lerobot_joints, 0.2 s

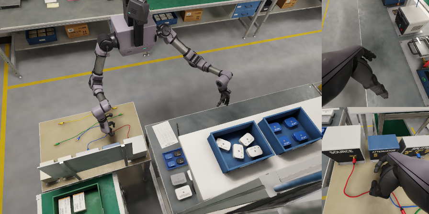R joints 10 24 102 35 -86 49, 505 -335 106, -11 57 -82, 81 -43 -40, 12, tips 15 27 108, 23 65 109, 5 43 74, -11 40 66, -27 37 60. L joints 45 37 61 -162 89 -92, 644 510 225, 43 -35 -83, 9 -90 43, 96, tips 15 12 123, 26 -106 124, 5 -106 125, -16 -106 122, -40 -102 103. Torso joints 484. Base. Camera 1203 -380 1561, -45 27 -85, 38 92 9
{"right_j1.pos": 10.2, "right_j2.pos": 24.3, "right_j3.pos": 102.4, "right_j4.pos": 34.7, "right_j5.pos": -86.4, "right_j6.pos": 48.6, "right_grip.pos": 12, "right_thumb_x.pos": 15.2, "right_thumb_y.pos": 27.3, "right_thumb_z.pos": 108.2, "right_index_x.pos": 22.5, "right_index_y.pos": 65.1, "right_index_z.pos": 109.2, "right_middle_x.pos": 5.0, "right_middle_y.pos": 43.3, "right_middle_z.pos": 74.3, "right_ring_x.pos": -11.3, "right_ring_y.pos": 39.9, "right_ring_z.pos": 66.1, "right_little_x.pos": -27.0, "right_little_y.pos": 37.3, "right_little_z.pos": 59.7, "left_j1.pos": 45.0, "left_j2.pos": 37.4, "left_j3.pos": 61.2, "left_j4.pos": -161.9, "left_j5.pos": 89.3, "left_j6.pos": -91.8, "left_grip.pos": 100, "left_thumb_x.pos": 15.0, "left_thumb_y.pos": 12.1, "left_thumb_z.pos": 123.1, "left_index_x.pos": 25.9, "left_index_y.pos": -105.5, "left_index_z.pos": 124.4, "left_middle_x.pos": 5.0, "left_middle_y.pos": -106.3, "left_middle_z.pos": 125.3, "left_ring_x.pos": -16.1, "left_ring_y.pos": -106.3, "left_ring_z.pos": 121.7, "left_little_x.pos": -39.7, "left_little_y.pos": -102.1, "left_little_z.pos": 103.2, "t1.pos": 483.5, "forward.pos": 0.0, "left.pos": 0.0, "turn_left.pos": 0.0}

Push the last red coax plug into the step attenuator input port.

{"right_j1.pos": 10.2, "right_j2.pos": 29.7, "right_j3.pos": 100.2, "right_j4.pos": 46.0, "right_j5.pos": -84.6, "right_j6.pos": 35.4, "right_grip.pos": 13, "right_thumb_x.pos": 15.3, "right_thumb_y.pos": 27.1, "right_thumb_z.pos": 108.4, "right_index_x.pos": 22.4, "right_index_y.pos": 65.7, "right_index_z.pos": 109.8, "right_middle_x.pos": 5.0, "right_middle_y.pos": 43.3, "right_middle_z.pos": 73.8, "right_ring_x.pos": -11.5, "right_ring_y.pos": 39.9, "right_ring_z.pos": 65.9, "right_little_x.pos": -27.5, "right_little_y.pos": 37.2, "right_little_z.pos": 59.8, "left_j1.pos": 45.0, "left_j2.pos": 37.4, "left_j3.pos": 61.2, "left_j4.pos": -162.0, "left_j5.pos": 89.3, "left_j6.pos": -91.8, "left_grip.pos": 100, "left_thumb_x.pos": 15.0, "left_thumb_y.pos": 11.9, "left_thumb_z.pos": 123.1, "left_index_x.pos": 25.9, "left_index_y.pos": -105.4, "left_index_z.pos": 124.4, "left_middle_x.pos": 5.0, "left_middle_y.pos": -106.2, "left_middle_z.pos": 125.3, "left_ring_x.pos": -16.1, "left_ring_y.pos": -106.4, "left_ring_z.pos": 121.6, "left_little_x.pos": -39.7, "left_little_y.pos": -102.0, "left_little_z.pos": 103.2, "t1.pos": 483.5, "forward.pos": 0.0, "left.pos": 0.0, "turn_left.pos": 0.0}
